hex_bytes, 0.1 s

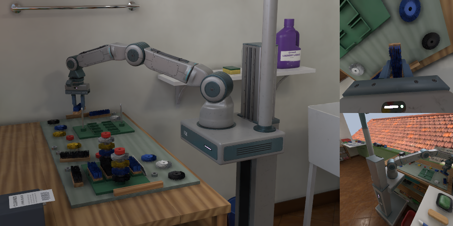R -457 500 1979, -1 100 6, -99 -2 12, 29. Base. Camera 1465, 0 26 97, 100 2 0

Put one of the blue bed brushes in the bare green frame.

81E7B66F97E67FF963FFF800800800
